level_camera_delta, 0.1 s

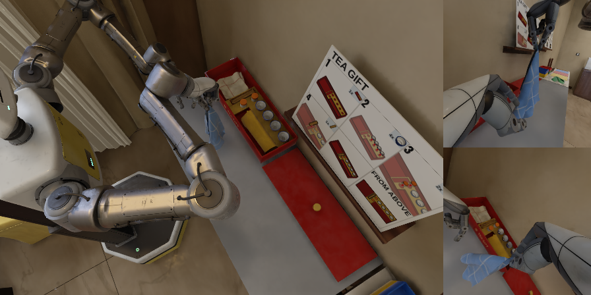R -92 806 501, 14 97 -22, 72 5 69, 0, tips 17 41 135, 19 55 136, 7 48 68, -11 47 60. L -199 958 602, 4 69 -72, -98 18 11, 18, tips 15 -27 134, 17 -75 136, 6 -47 80, -11 -43 71. Base. Camera 1169, -6 92 39, 100 6 0

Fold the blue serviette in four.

R500500500t503524491i502478490m500500500r500500500 L500500500500500500499t501500500i500500500m500500500r500500500 B500500500
